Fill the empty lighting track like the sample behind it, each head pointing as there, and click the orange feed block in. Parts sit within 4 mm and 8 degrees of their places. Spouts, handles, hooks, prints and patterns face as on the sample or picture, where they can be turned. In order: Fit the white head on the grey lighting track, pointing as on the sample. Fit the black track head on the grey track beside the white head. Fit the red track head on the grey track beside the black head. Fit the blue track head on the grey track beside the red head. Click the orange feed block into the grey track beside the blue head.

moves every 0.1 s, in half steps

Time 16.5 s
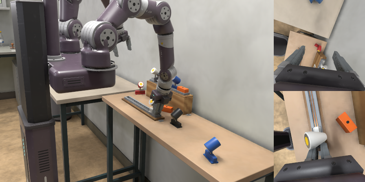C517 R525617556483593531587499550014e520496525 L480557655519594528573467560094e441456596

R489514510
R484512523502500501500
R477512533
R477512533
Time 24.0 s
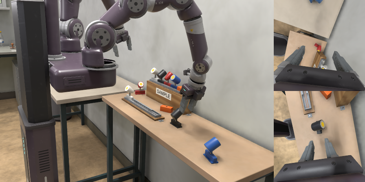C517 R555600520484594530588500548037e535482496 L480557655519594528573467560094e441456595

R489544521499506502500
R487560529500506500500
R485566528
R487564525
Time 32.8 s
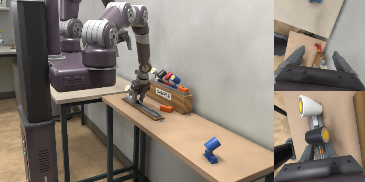C517 R501617596485595529587499549037e499500551 L480557655519594528573467560094e441456595

R502484492 L502510497495490497460
R506466487 L509526494487478494460
R512438477 L515554491475462491460
R516420466500498500500 L523574489465446488483
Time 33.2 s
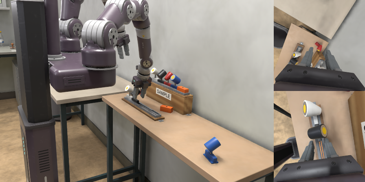C517 R503608593485595529587499549037e499493549 L483565654518596519558473577036e444459600

R525418452499494497500 L528586489463436484500
R533428438496488495500 L532592489465430481500
R546448421494480491500 L534592490471430478500
R555464407493472489500 L533590492475430475500
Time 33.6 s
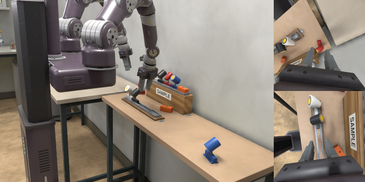C517 R511595581487596526581496558037e503478540 L490584653526596506511490599037e450473611

R560474398491468488500 L529580494482438475500
R561476397490466487500 L524566496488450478500
R562476395490466487500 L514546497493470484500
R562476395490466487500 L506528499498486492500
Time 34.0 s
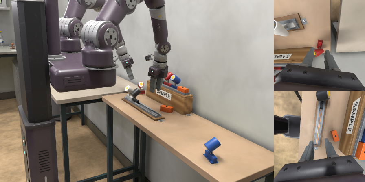C517 R524590561490598518564493576037e509471529 L494597652536593507480500598037e452485615

R562476395490466487500 L501512498
R564474396490466487500 L499506497501498498500
R566474397490466487500 L499502497
R564476396490466487500
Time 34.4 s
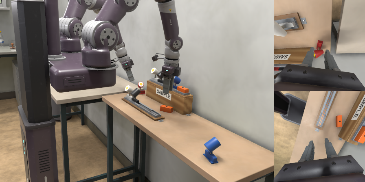C517 R538585541496599511543492590037e515465517 L494599652537593508479500598037e452488615

R563476398491466485500
R565474399491466485500
R565474399489466484500
R565474399489466484500
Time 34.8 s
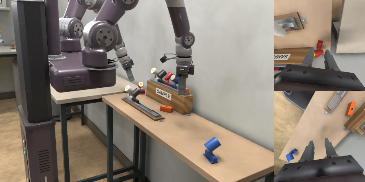C517 R550580524503600506523493597037e518461505 L494599652537593508479500598037e452488615

R565472399490468482500
R567472398488468481500
R567472398488466481500
R566472400488466481500
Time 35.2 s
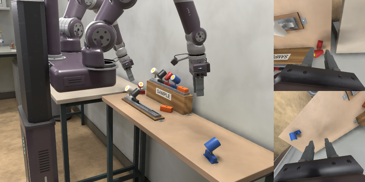C517 R565574501516599502496499600037e519459493 L494599652537593508479500598037e452488615

R565472399488466481500
R566472400486468480500
R564472403486470480500
R558474413487472483500
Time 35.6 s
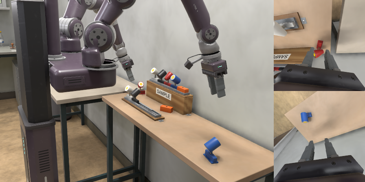C517 R579569482529596500474508596037e520458483 L494599652537593508479500598037e452488615

R540480435490478487500
R526488457492486490500
R511492479
R502496492
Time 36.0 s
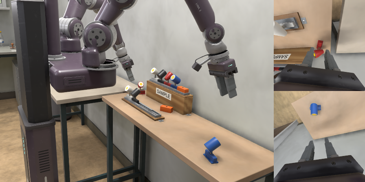C517 R584567475534594498466514593037e520458478 L494598652536593508479500598037e452488615

hold
hold
hold
L503510502
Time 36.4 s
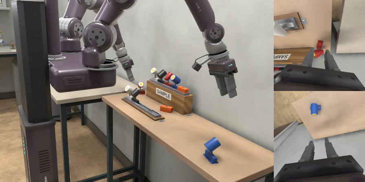C517 R584567475534594498466514593037e520458478 L494599652536593508479500598037e452488615

L510524506500502500500
L518544509
L526558511
L528564508
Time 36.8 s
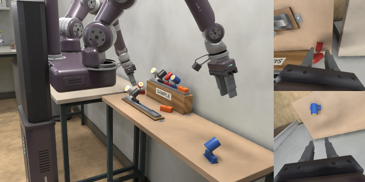C517 R584567475534594498466514593037e520458478 L499609654536593507480500598037e455496617

L525560506
L517546503501500498500
L511534502
L507520500
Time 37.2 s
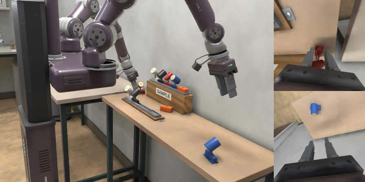C517 R584567475534594498466514593037e520458478 L502618655537593507480500598037e458506619

L504510500
L502502501
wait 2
L498498499500500500463
hold
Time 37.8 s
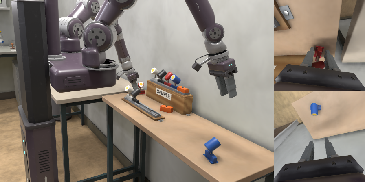C517 R584567475534594498466514593037e520458478 L503619655537593507480500598037e459508619

hold
hold
hold
hold
hold
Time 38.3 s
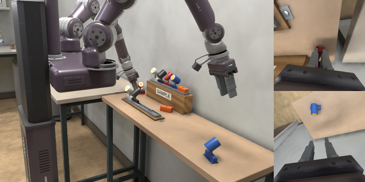C517 R584567475534594498466514593037e520458478 L503619655537593507480500598013e459508619

hold
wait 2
L498484496499498502500
L495468490498496503500
L491444473494486510500
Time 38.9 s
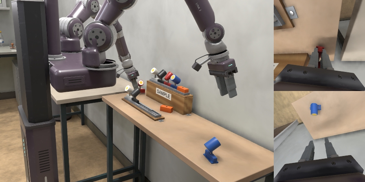C517 R584567475534594498466514593037e520458478 L502615654535593507478501598013e459505619

L485426456490476520500
L480416441488466528500
L476418429485460533500
Re502504501 L474420423488456535500e537406459
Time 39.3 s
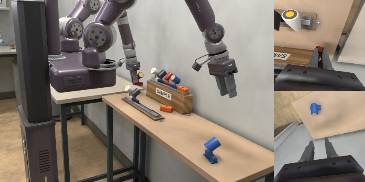C517 R584567475534594498466514593037e520458478 L499599641515599505454503589013e466484615

R498498499 L473420422492454535500
L479428419496452533500
L488442413500452531500
L503464403504454528500
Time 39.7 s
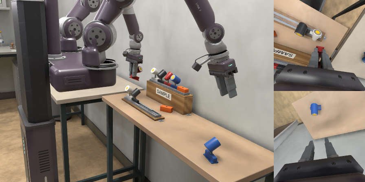C517 R584567475534594498466514593037e520458478 L496585624492600505428491569013e470470602

L514482396506454525500
L521494393509454520500
L523498390511454516500
L523498390516454512500
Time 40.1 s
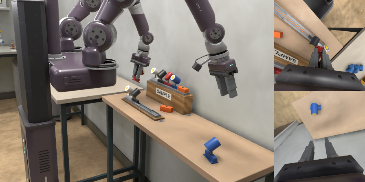C517 R584567475534594498466514593037e520459478 L501584602477597507412476541013e478470587

L525498391518454509500
L527498392520456503500
L529500391522458499500
L531506397522458495500
